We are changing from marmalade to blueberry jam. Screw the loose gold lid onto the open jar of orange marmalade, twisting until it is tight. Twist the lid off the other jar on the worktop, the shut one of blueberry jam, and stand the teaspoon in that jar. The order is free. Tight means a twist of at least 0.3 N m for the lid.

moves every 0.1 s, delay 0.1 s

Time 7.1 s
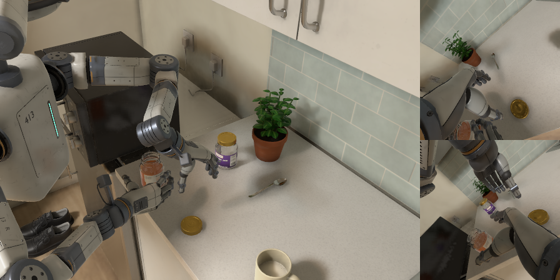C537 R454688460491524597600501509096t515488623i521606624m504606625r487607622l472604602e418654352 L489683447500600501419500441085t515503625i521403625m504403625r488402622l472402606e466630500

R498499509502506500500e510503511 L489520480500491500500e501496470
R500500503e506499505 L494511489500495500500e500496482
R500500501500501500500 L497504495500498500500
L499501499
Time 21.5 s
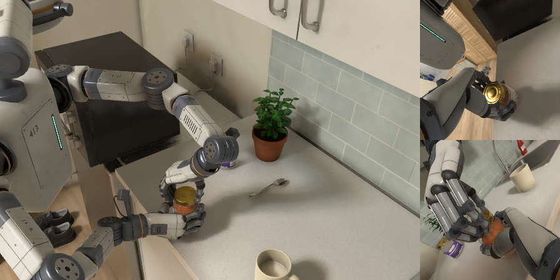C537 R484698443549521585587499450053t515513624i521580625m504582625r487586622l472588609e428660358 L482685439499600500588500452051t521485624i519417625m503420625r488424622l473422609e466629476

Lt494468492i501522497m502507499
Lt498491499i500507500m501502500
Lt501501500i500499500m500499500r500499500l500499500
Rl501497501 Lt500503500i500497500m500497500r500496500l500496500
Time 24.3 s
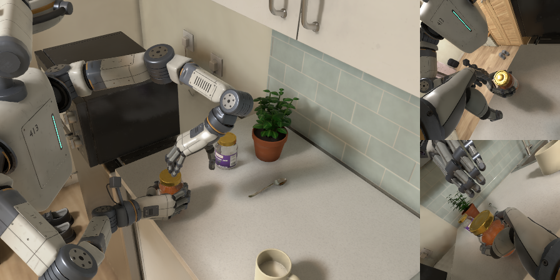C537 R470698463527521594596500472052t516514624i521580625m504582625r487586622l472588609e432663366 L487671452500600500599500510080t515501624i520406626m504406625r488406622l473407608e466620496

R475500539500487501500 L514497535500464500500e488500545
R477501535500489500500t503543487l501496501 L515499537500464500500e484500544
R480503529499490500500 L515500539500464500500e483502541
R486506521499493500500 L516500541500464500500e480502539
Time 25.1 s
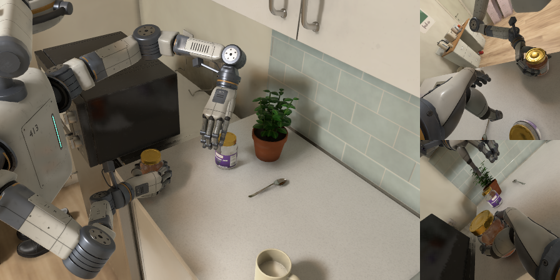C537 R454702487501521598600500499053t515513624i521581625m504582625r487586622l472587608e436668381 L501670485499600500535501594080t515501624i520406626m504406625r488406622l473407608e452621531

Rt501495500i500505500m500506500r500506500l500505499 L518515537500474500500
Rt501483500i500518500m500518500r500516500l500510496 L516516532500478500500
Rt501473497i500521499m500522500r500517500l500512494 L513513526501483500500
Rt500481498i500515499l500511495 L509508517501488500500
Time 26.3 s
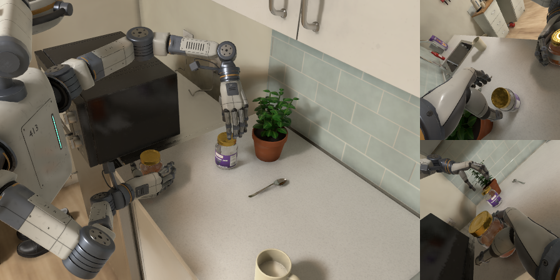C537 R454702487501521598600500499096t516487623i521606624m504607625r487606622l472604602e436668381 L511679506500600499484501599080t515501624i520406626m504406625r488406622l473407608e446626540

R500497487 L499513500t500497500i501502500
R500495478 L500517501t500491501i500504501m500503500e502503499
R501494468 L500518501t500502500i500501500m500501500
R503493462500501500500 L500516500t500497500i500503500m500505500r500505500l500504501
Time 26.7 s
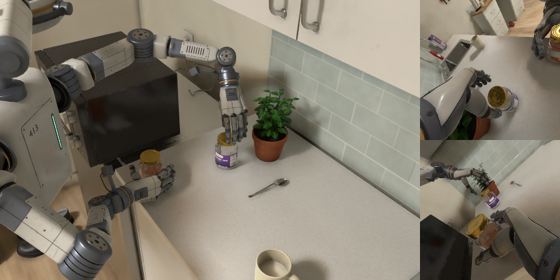C537 R454701481502521598600500498096t516487623i521606624m504607625r487606622l472604602e436666376 L511684506500600500484500599073t515496625i521408626m504408625r488407622l472406608e446627540

R509493461500503500500 L499512500m500505500
R517494463500505500500e491484473 L500508500i500503500m500505500r500505500l500505501
R527497468500507500500e494486482 Lt500497500i500503500m500505500r500505500l500507501
R535498472500510500500 Lt500497500i500503500m500505500r500505500l500507500
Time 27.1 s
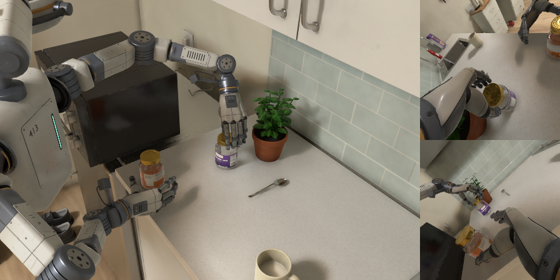C537 R458698465506521598600500494096t516487623i521606624m504607625r487606622l472604602e431659362 L511690506500600499484501599066t515493625i521411626m504413625r488412622l472411609e446629539

R540499473500511500500 Li500503500m500505500r500505500l500505500
R539500474500511500500 Lt500497500i500504500m500505500r500505500l500504500
R536500476500511500500 Lt500497500m500505500r500505500l500506500
R531499479500510500500 Lt500501500i500504500m500505500r500505500
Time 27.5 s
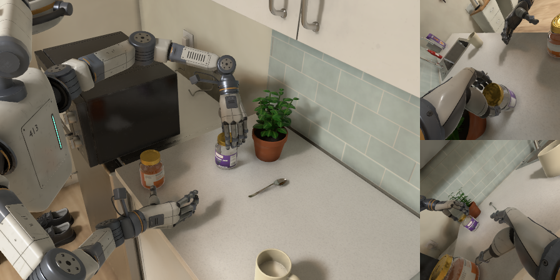C537 R475697452521521595598500478096t516488623i521606624m504607625r487606622l472604602e429656357 L511690506500600499484501599058t515490625i521415626m504419626r488418622l472418609e446629539

R523499485500507500500 Li500504500m500500499r500505500l500505500
R514500491500504500500 Li500504500m500499500r500505500l500505500
Li500501500r500505500l500506500
R502500499 Lt501483498i500508499m500506499r500501500l500498500
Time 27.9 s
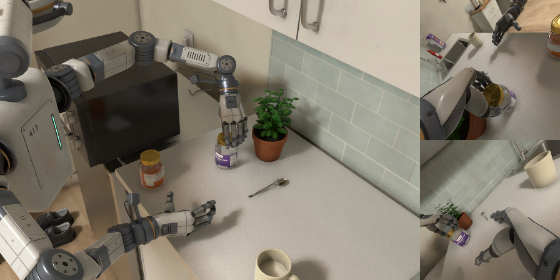C537 R485697446530521593595500469096t516488623i521606624m504607625r487606622l472604602e429655356 L511690506500600499484501599057t515492625i521419626m504420625r488424622l472424609e446629539

R500500500 L500497500t502466494i500517497m500511498
L499493498t504454487i500525495m500514497
L497489491500502500500t503457488r500499500
L494488484500504500500t504455486i499529493m500517496r500503500l500503500
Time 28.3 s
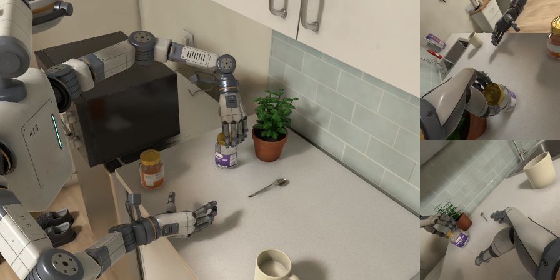C537 R486697445531521593595500468096t516488623i521606624m504607625r487606622l472604602e429655356 L511689506500600499484501599052t515487624i521419626m504421625r488426622l472424609e446629540

L490489473500507500500m500518496
L485492465500509500500e502493498
L482495457500511500500e505493495
L481498454500512500500e508495492
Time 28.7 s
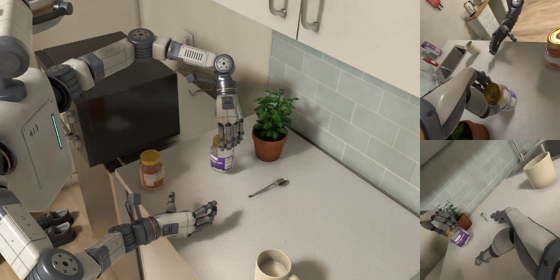C537 R486697445531521593595500468096t516488623i521606624m504607625r487606622l472604602e429655356 L506685495500600500494500600052t515487625i522419626m503421626r488429622l472426609e446626539

L481500454500513500500e509497490
L481500454499513500500e512498487
L482502460499511500500e512499487
L485504467500508500500e510498488
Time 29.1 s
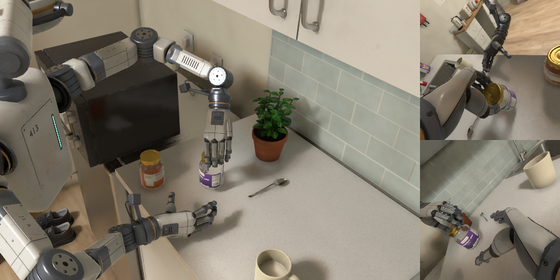C537 R486697445531521593595500468096t516488623i521606624m504607625r487606622l472604602e429655356 L498685476500600500513500599052t515487625i522419626m503421626r488429622l472427609e450625535

L490508477500505500500
L494509486499503500500
L497509493
L498507496
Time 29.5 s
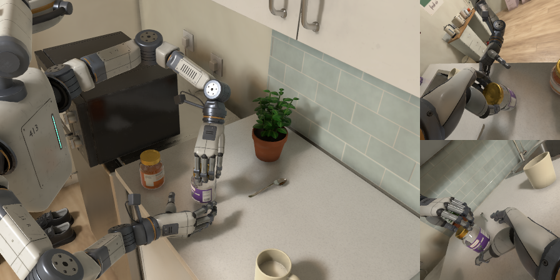C537 R486697445531521593595500468096t516488623i521606624m504607625r487606622l472604602e429655356 L493688465500600500522500598052t515487625i522419626m503421626r488429622l472427609e454625531

L499504498500500500500
hold
hold
R502501505
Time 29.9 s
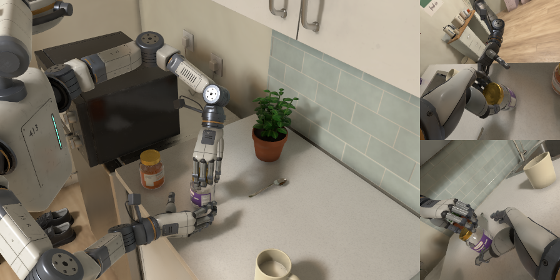C537 R486697445531521593595500468096t516488623i521606624m504607625r487606622l472604602e429655356 L492690464500600499522501598052t515487625i522419626m503421626r488429622l472427609e454626530

R503503511
R505505519
R508506526t499505501i500493501m500495500r500495500l500497502
R509506529
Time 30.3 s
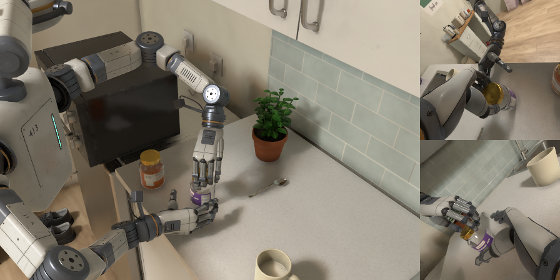C537 R487698450531521593595500468096t516488623i521606624m504607625r487606622l472604602e431657360 L492690464500600499522501598052t515487625i522419626m503421626r488429622l472427609e454626530

R509506529t500506501m500495500l500497502e514507528
R508506526t500504501m500499500r500498500l500497501
R507505522t500511502i500495501m500498500r500494500l500494503 L500501500t504465492i498522496m501513497
R505504516t500505500i500494500m500495500r500496500l500498501 Lt501488499i499508499m500505499
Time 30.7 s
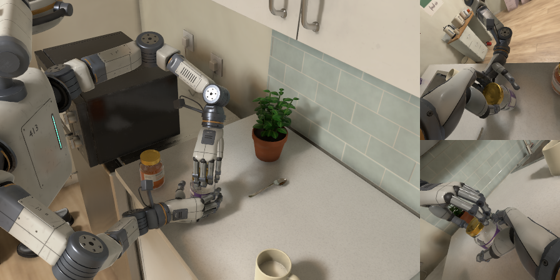C537 R491701462531521593595500468091t515494624i521599625m504601625r487601622l472600604e437660372 L492690464500600499522501598052t515487625i522419626m503421626r488429622l472427609e454626530

R503502510r500496500l500501500 Lt500501500i500499500m500499500r500499500l500499500
R502501504t500500499i500496500m500495500r500496500l500497502 Lt499503500i501497500m500497500r500496500l500496500
Rt500503500i500495500m500495500r500495500l500496502 Lt499504499i501495500m500495500r500494500l500494500
R500500500t500505500i500494500m500495500r500495500 Lt500516498i500483499m500484499r500480500l501483499
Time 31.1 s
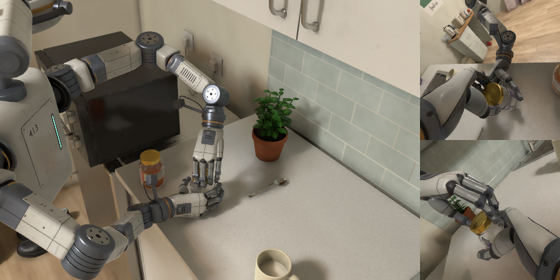C537 R493702467531521593595500468080t515500624i521593625m504596625r487595622l472598606e438662376 L492690464500600499522501598056t515490625i521417626m503419626r488428622l472425609e454626530

Rm500495500r500495500l499500500 Lt500514499r500480500l501483498
Rt500504500i500495500m500495500r500495500l500501500 Lt500508500i500493500m501491500
Rt500504500i500495500m500495500r500495500 Lt500500501i500502500m501499500
Rt500504500i500495500m500495500r500495500 Ll500497499
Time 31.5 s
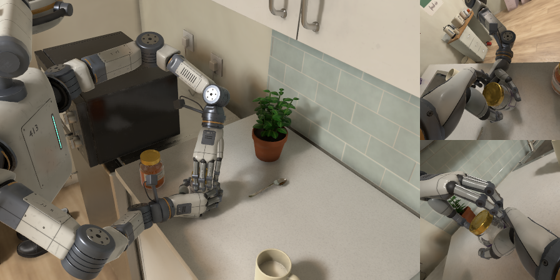C537 R493702467531521593595500468069t515505625i521587625m504590625r487589622l472594607e438662376 L492690464500600499522501598085t515503624i521402625m503404625r488407622l473407608e454626530

Rt500504500i500501500m500495500r500495500l500501500 Lt500498500
Rt500504500m500495500r500495500l500502499 L500499500500502500500t500499500
Rt500499500m500495500r500501500 L500499500500505500500
Rm500495500r500501500 L500500500500513500500
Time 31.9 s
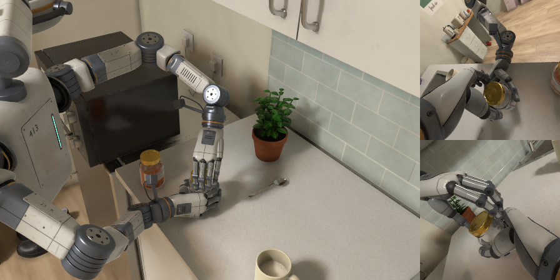C537 R493702467531521593595500468061t515509625i521585625m504584625r487585622l473595607e438662376 L492690464500600499523501597081t515501624i521405625m504405625r488405622l473404607e454626530

Rm500495500 L500501500500523500500
Rt500510500i500495500m500498500r500499500l499498501 L501501500500533500500e517503472
Rt502528496i500485499m500494498r500497500 L500500500500541499500
Rt503544489i500477497m500490497r500494499l500497501 L500500499501544499500
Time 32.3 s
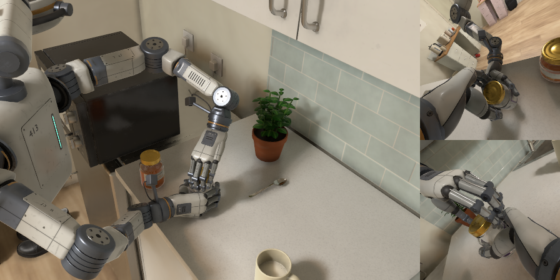C537 R493702467531521593595500468061t515507625i521585625m504580626r487586622l473594607e438662376 L492690464499600499547501588081t515501624i521405625m504405625r488405622l473404607e459628523

R501500500t503542488i500478497m500486497r501493499l500497501 L500501500501545500500e516504457
Rt503541487i500474495m500481496r501492499 L500500500500546500500
Rr501491499l500495501 L500500500500545499500
R501500501 L500501500501540499500e504498470
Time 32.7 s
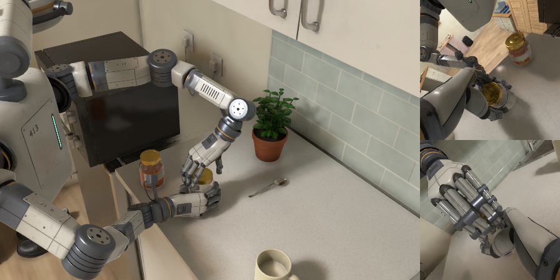C537 R493702467531521593595500468049t516517623i521581625m504581625r487585621l472591608e438662377 L493690464499600499592501540081t515501624i521405625m504405625r488405622l473404607e466630505

R502500502t502540488i499476496 L500500500501533500500
R502500502 L500500500500522500500
R502500501 L500501500500512500500
L500500500500505500500
